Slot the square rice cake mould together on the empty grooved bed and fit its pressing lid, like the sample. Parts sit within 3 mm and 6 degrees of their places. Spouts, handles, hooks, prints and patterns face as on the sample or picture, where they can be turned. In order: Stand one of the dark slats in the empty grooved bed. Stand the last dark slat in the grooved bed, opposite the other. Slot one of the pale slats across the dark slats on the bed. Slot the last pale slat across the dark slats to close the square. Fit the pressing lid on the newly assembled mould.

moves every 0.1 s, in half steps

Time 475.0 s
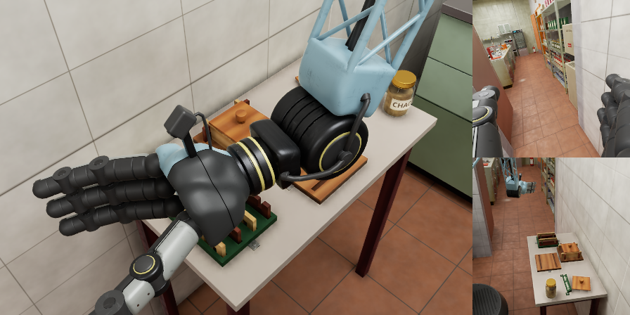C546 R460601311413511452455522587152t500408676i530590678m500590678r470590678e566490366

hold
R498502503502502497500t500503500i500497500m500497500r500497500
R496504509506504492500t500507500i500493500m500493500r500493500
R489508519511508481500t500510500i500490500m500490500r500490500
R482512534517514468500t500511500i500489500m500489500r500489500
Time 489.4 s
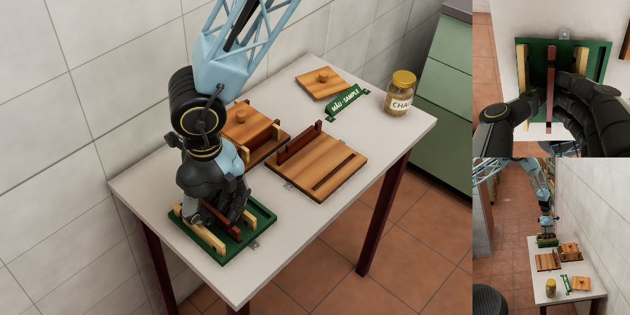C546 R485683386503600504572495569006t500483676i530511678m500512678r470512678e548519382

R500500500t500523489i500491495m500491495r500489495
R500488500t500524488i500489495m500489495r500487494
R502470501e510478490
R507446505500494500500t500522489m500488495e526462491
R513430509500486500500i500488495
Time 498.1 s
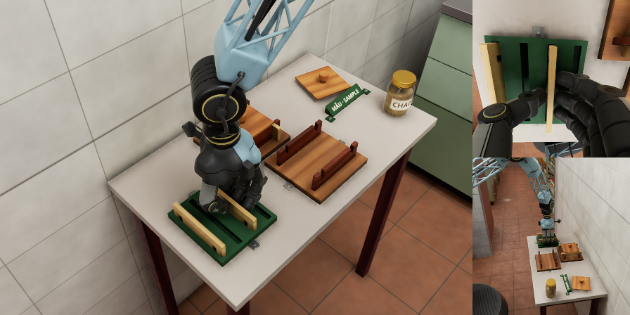C546 R492684393503600504572495569010t500482676i530515678m500516678r470515678e553519387

R500504500t500504500i500495500m500496500r500495500
Rt500499500i500495500m500496500r500495500
Ri500500499m500496500r500500499
Ri500501500m500495500
Rm500495500r500502500
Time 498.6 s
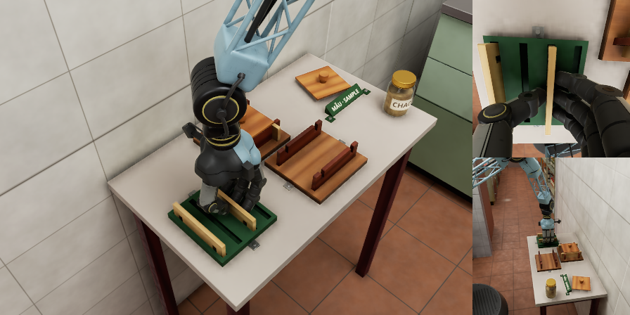C546 R492685393503600504572495569006t500481676i530513678m500511678r470512678e553519387

Rt500507498i500496499m500498499r500496499
Rt500516494i500491497m500494497r500491498
Rt500524489i500487495m500490495r500486495
Rt500523488i500488495m500488494
Rt500523489i500487495m500487494r500487495
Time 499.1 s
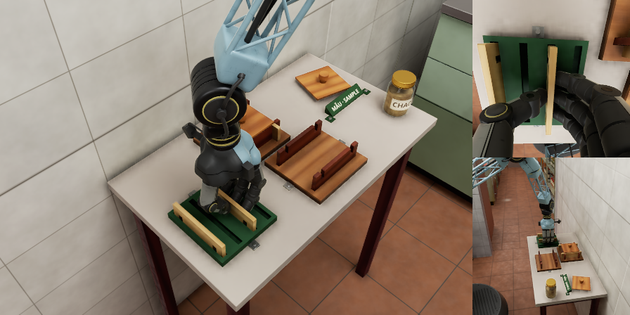C546 R492685393503600504572495569003t500484675i530511678m500510678r470510678e553519387

R500488500
R502472501e510478490
R514454512e527464492
R534442525e549456502
R559446548
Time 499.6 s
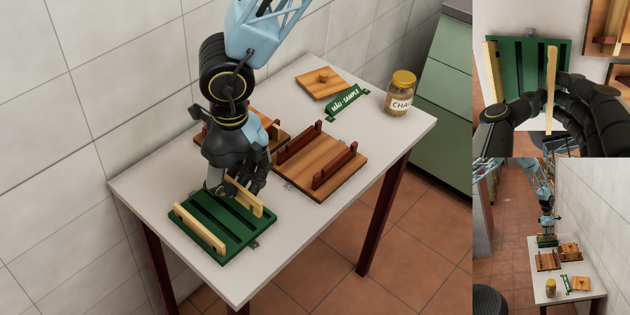C546 R497674397503600504572495569003t500484675i530510678m500510678r470510678e559512386

R583458564501500498500
R593472573
R596482575
R598490577499500497500e571486527
R597492578e566488523
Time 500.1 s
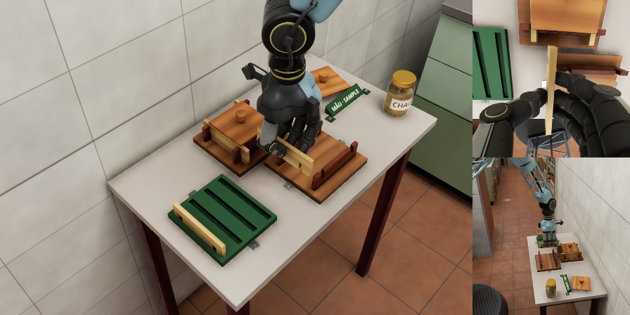C546 R523668418504600505572494570003t500484675i530510678m500510678r470510678e580505393

R596494575
R598496577501500498500
R587500567
R568502553501500498500
R546504536
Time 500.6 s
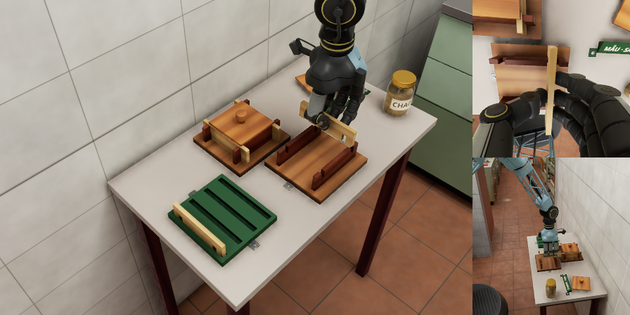C546 R546668435505600505571493570003t500484675i530510678m500510678r470510678e599504400

R525506520
R512504508501500498500
hold
hold
hold
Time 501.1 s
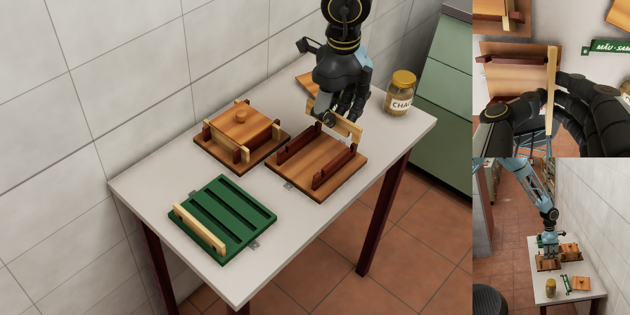C546 R548669437505600506571492570003t500484675i530510678m500510678r470510678e601505401

R499502497501500498500
R502504494
R501506491503500499500
R501506491t500522490r500486494
R500508493503500499500e478498493
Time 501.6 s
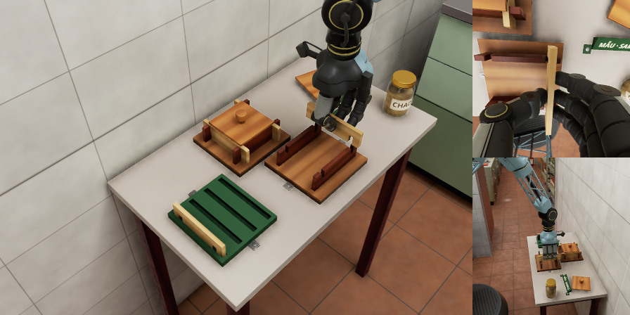C546 R548670435506600507571491569003t500484675i530510678m500510678r470510678e598504400

R501510496
R499510494501500498500
R502510497
R501510498
R501510498
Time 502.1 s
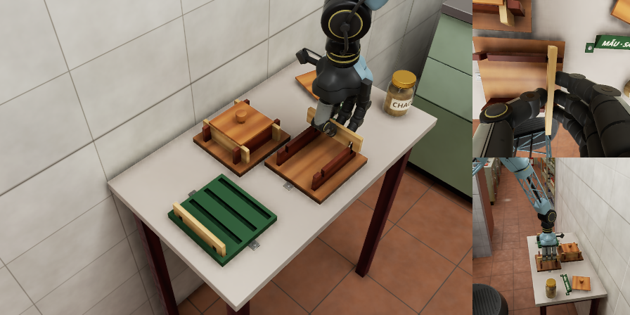C546 R549674435507599508571490569003t500484675i530510678m500510678r470510678e595505400

R500510500
R500510500
R500510500
R500510500
R500512500
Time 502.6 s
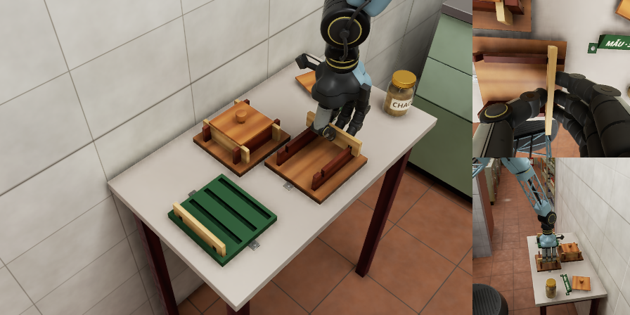C546 R548676435507599508571490569003t500484675i530510678m500510678r470510678e593507401

R500512500
R500510500
R500510500
R500510500
R500510500
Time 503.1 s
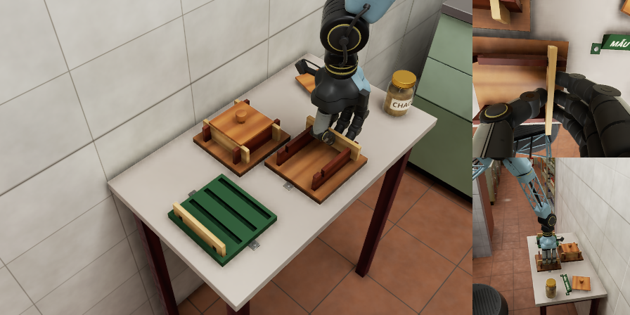C546 R549680435507599508571490569003t500484675i530510678m500510678r470510678e592509402

R500510500
R500512500
R500512500
R500510500
R500506500
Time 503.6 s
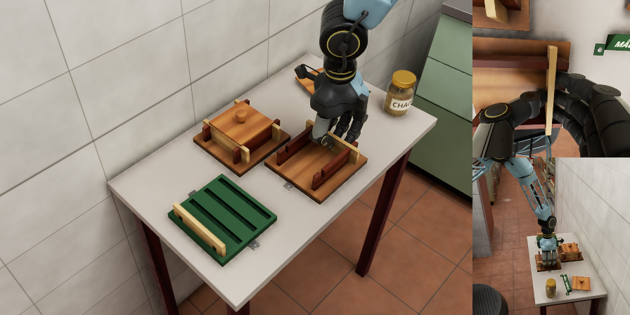C546 R548683435507599508571490569003t500484675i530510678m500510678r470510678e590511403

hold
R500504500
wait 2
R501502498t500513495i500492497m500492497r500491497
Rt500502499i500499499m500499499r500498499
R500500500t500499500i500501500m500501500r500501500
hold
Rt500499500i500501500m500501500r500501500
Rr500501500
Rt500496500i500504500m500504500r500504500
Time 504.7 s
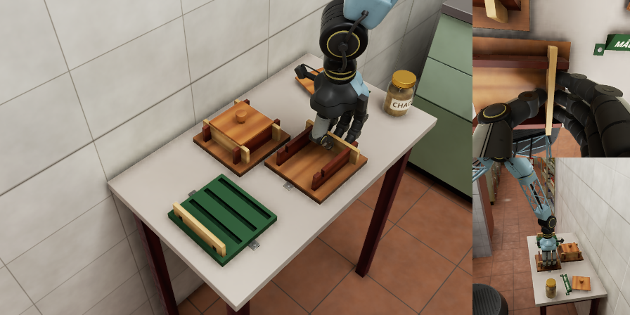C546 R548682435507599508571490569008t500481676i530513678m500513678r470512678e590511403

R500490500t500494500i500507500m500507500r500508500
R500474500r500507500
R499460497t500498500r500504500
R493454493t500501500e513468477
R474462482
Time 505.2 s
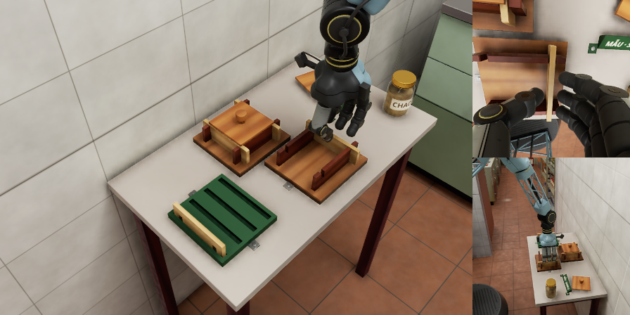C546 R547674434507599508571489569019t500477676i530519678m500519678r470519678e593506400

R450476466
R430488450
R414494439497500501500
R408500432e440506478
R409502435e435508475
